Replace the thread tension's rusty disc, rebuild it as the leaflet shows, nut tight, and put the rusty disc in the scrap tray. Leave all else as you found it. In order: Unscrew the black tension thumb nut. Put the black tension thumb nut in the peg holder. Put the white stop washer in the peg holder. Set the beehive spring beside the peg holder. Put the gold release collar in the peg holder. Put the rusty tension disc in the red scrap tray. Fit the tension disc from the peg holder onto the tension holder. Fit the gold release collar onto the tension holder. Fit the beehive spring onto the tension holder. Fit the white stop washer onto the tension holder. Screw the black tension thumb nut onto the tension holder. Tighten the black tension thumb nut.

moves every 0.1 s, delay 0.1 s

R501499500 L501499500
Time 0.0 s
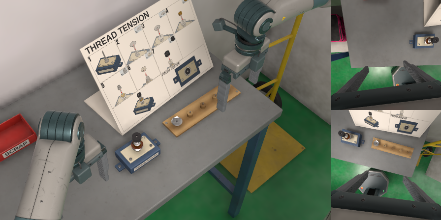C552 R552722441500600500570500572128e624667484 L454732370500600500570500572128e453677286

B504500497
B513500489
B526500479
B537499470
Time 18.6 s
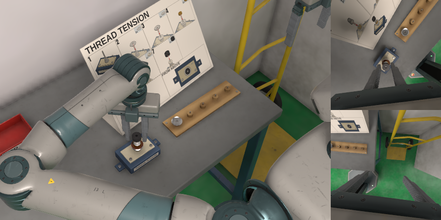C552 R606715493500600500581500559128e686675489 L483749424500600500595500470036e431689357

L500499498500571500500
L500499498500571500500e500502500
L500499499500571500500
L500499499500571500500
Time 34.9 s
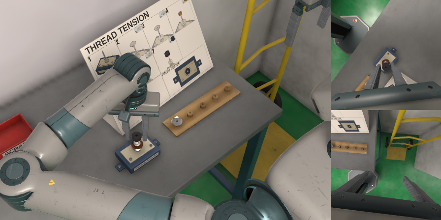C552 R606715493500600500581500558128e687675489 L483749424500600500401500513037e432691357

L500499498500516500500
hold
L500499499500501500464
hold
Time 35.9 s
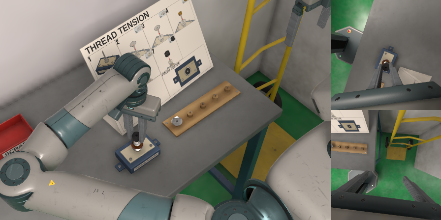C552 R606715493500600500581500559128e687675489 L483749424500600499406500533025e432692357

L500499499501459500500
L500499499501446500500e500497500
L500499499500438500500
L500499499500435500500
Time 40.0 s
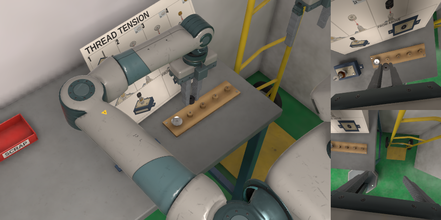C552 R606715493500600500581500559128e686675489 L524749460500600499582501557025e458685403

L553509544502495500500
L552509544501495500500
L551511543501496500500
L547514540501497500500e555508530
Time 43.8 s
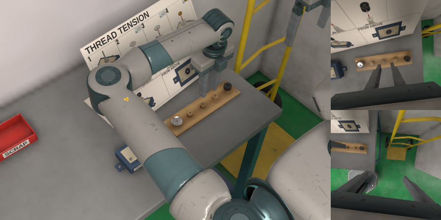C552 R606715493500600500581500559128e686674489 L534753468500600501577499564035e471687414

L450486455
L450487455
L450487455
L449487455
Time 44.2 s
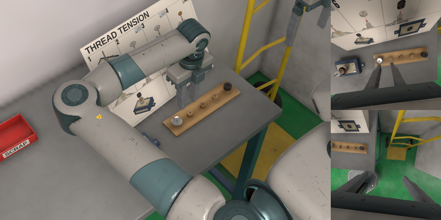C552 R606715493500600500581500559128e686675489 L517749453500600501577499564035e455685399

L449487455
L450487455
L451488455
L452490457e473495443
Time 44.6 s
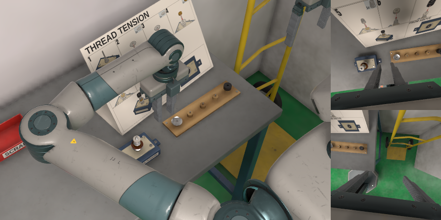C552 R606715493500600500581500559128e687675489 L500744439500600501577499564035e442684381

L454494459
L463502467499500500500
L473511475
L485518486
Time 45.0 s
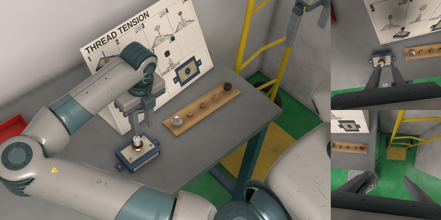C552 R606715493500600500581500558128e687675489 L485744425500600501577499564035e432684359

L493521493
L498518497
L500514499
L501508499
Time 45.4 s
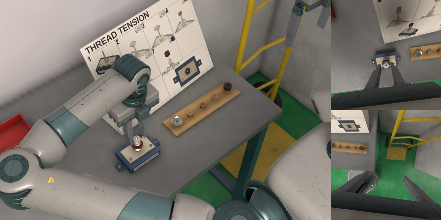C552 R606715493500600500581500558128e687675489 L483750424500600500577500564035e431687356

hold
hold
hold
L500499499500500500466
hold
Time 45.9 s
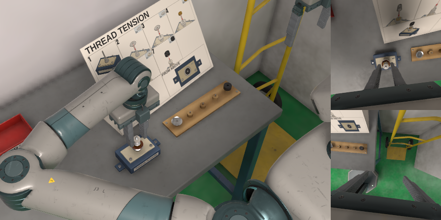C552 R606715493500600500581500559128e687675489 L483751424500600500577500564035e431689356

hold
hold
L500498499
L500492499
L501484499
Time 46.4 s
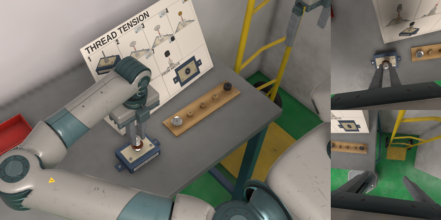C552 R606715493500600500581500559128e687675489 L483751424500600500577500564020e431689357

L504479502
L510480507
L521486517
L531495527
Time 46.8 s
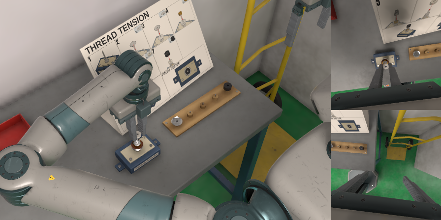C552 R606715493500600500581500558128e687675489 L485745425500600500577500564020e433685361

L541502535e523497555
L547507540e528499560
L550508542
L551509543
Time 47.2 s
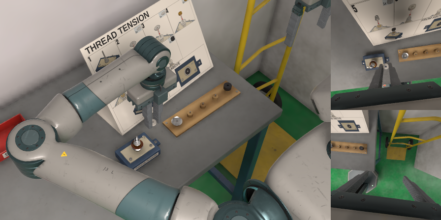C552 R606715493500600500581500558128e687675489 L496746435500600499577501564020e438684375

L551510542
L551510542
L551510542
L551510543
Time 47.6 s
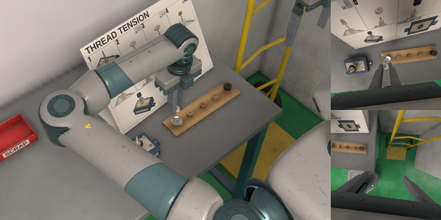C552 R607715493500600500581500558128e687674489 L516749452500600499577501564020e454686399

L551510543e548505546
L550510543e550504543
L547512540
L543515537
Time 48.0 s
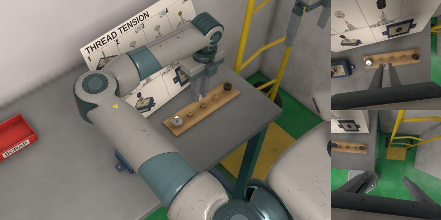C552 R607715493500600500581500559128e686675489 L533753467500600499577501564020e471688414

L533519528
L521521518
L510519508
L503514502
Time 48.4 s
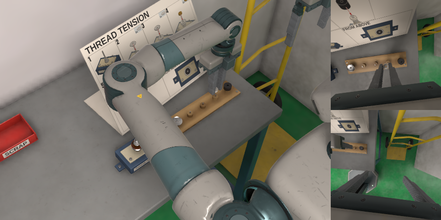C552 R607715493500600500581500559128e686675489 L544760477499600499577501564020e481692420

L500508500
hold
hold
hold
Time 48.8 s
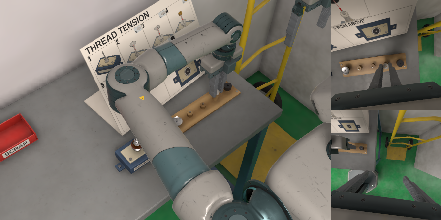C552 R606715493500600500581500559128e686675489 L544763477500600500577500564020e481694421

L500499498
hold
L500500498
L500502498
L500505498
L500506499
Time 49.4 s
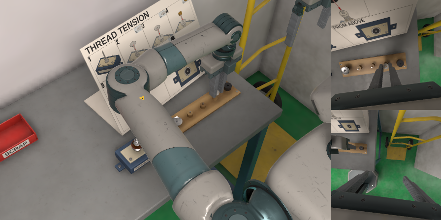C552 R607715493500600500581500558128e686675489 L544763477500600500577500564020e481694421

L500506499
L500505499
L500505499
L500504499
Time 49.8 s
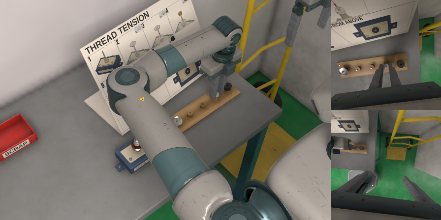C552 R606715493500600500581500559128e686675489 L544766477500600500577500564020e481696421

L500503499500500500514
hold
hold
hold
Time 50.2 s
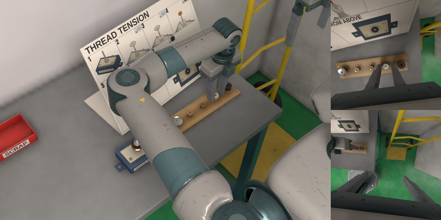C552 R606715493500600500581500559128e686675489 L544767477500600500577500564034e481697421

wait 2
L500490498
L499481498
L494473494e494483497
L487472488e486482492
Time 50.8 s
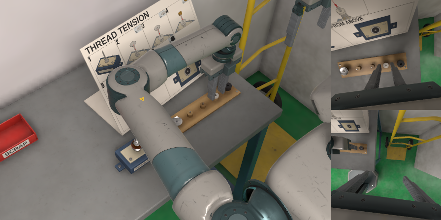C552 R606715493500600500581500559128e686675489 L544764477500600500577500564034e481695421

L474474477e472484483
L462478466e459488472
L453481459e454490466
L450483456e450492459
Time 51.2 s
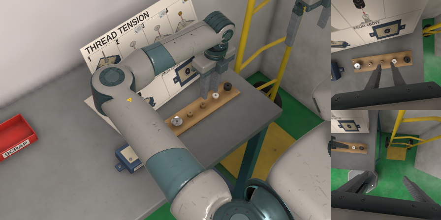C552 R607715493500600500581500558128e686675489 L535756469500600500577500564034e473690415

L449484454e453493457
L448484454e454492453
L448484453
L448484453
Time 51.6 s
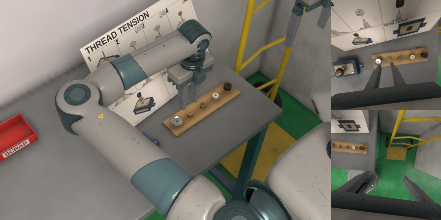C552 R606715493500600500581500559128e686675489 L516750452500600501577500564034e452686396

L448484453
L447485454
L448485453
L449487455
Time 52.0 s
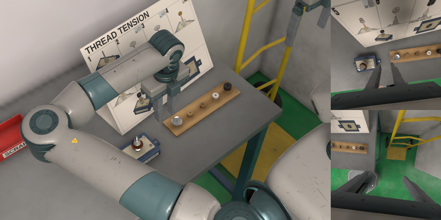C552 R606715493500600500581500559128e686675489 L498745437500600501577500564034e439684376

L454493459
L461501465e481502451
L474513476
L486523486
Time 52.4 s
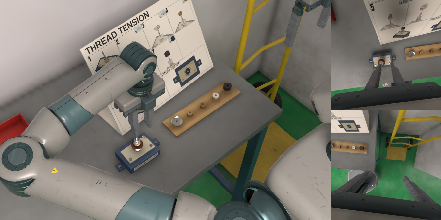C552 R606715493500600500581500558128e687675489 L486744426500600500577500564034e433684362

L495528494
L498527498
L500521499
L500516499
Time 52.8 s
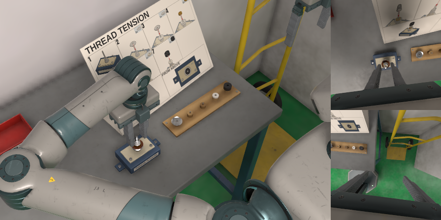C552 R606715493500600500581500558128e687675489 L483752424500600500577500564034e431689357

L500509498
hold
hold
hold
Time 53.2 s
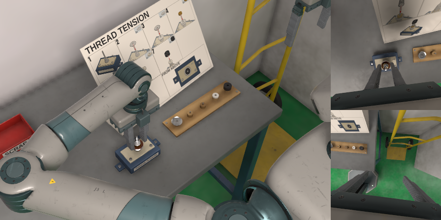C552 R606715493500600500581500559128e687675489 L483756424500600500577500564034e431691357

L500499499500500500466
hold
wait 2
L500498499
L500492499
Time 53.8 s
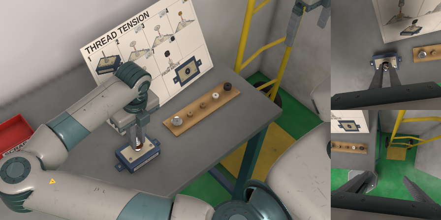C552 R606715493500600500581500559128e687675489 L483756424500600500577500564020e431691357

L500484499
L500477499
L501474500
L504475502
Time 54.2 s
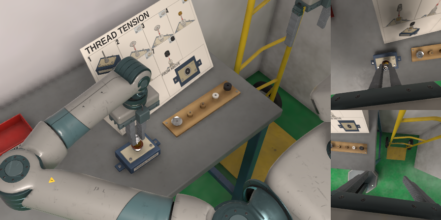C552 R606715493500600500581500559128e687675489 L483750424500600500577500564020e431688357

L509479507
L519487516
L530495525e514494539
L540503534e521498552
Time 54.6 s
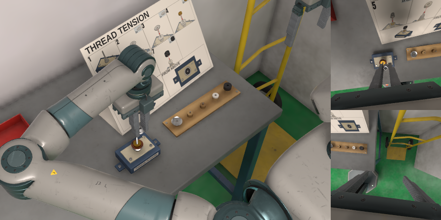C552 R606715493500600500581500558128e687675489 L488744428500600499577501564020e434685364

L546508539e525501556
L549510541e530504559
L549511542e533506557
L549511542e537507556
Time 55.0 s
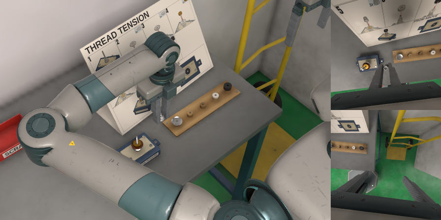C552 R606715493500600500581500558128e687675489 L502747441499600499577501564020e441685379

L549512542e538507552
L549512542
L549512541
L547515539
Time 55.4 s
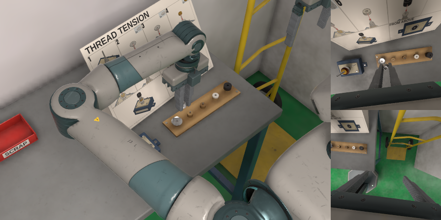C552 R606715493500600500581500559128e686675489 L519751456500600499577501564020e454686398

L542518535
L531521526
L519522517
L509519508
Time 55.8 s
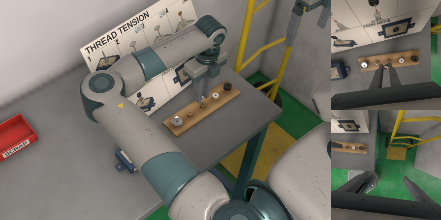C552 R607715493500600500581500558128e686675489 L532758467499600499577501564020e467690411

L503514502
L500508499
hold
hold
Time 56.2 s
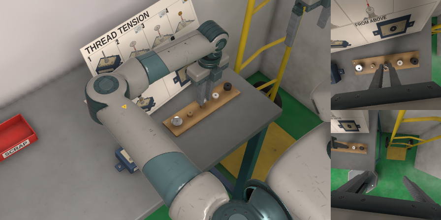C552 R606715493500600500581500559128e686675489 L534763468500600500577501564020e470694413

L500499499
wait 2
L500501499
L500504499
L500506499
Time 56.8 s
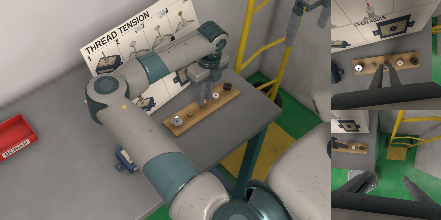C552 R607715493500600500581500558128e686675489 L534763469500600500577501564020e470694413

L500506499
L500505499
L500505498
L500505498
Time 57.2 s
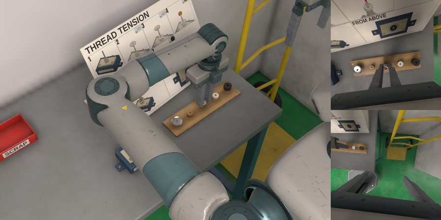C552 R606715493500600500581500558128e686675489 L534765469500600500577501564020e470696413

L500505498500500500515
hold
hold
hold
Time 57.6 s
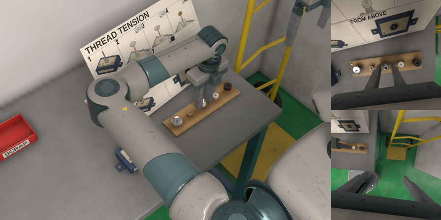C552 R606715493500600500581500559128e686675489 L534767469500600499577501564035e470697413

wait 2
L500490499
L499481498
L494473494e495482497
L487471487
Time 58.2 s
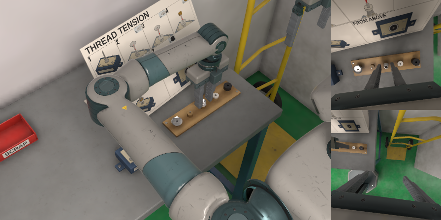C552 R606715493500600500581500559128e686675489 L533763468500600499577501564035e469694413

L474473476
L463476466
L454478459
L450480456
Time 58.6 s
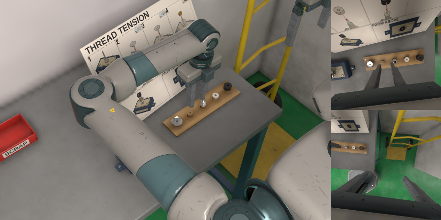C552 R607715493500600500581500559128e686675489 L525755461500600500577500564035e462690407

L449481454
L449482454e459488446
L449481453e462490444
L449482453e464490440
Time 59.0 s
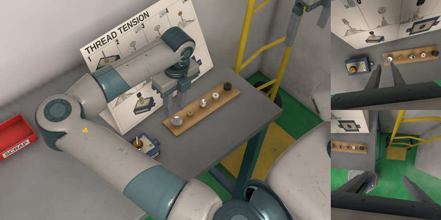C552 R606715493500600500581500559128e687675489 L508749446500600500577500564035e447686390

L449483454
L450485455
L457492461
L466502468
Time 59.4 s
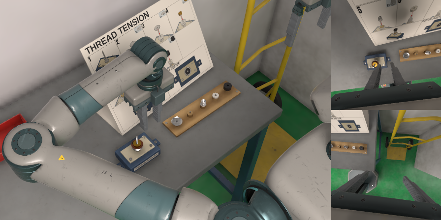C552 R606715493500600500581500559128e687675489 L491743431500600500577500564035e436683369

L478516480
L489525489
L496529495
L499528498
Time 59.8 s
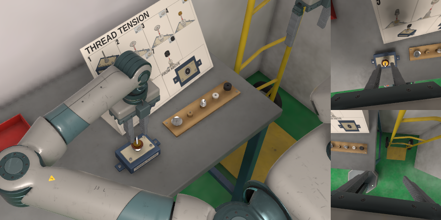C552 R606715493500600500581500559128e686675489 L483749424500600500577500564035e432686357

L500522499
L500516499
L500509499
hold
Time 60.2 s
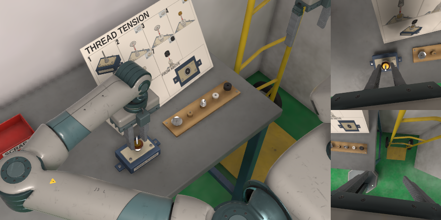C552 R606715493500600500581500559128e686675489 L483756424500600499577501564035e432692357

hold
hold
L500499499501500500466
hold
hold
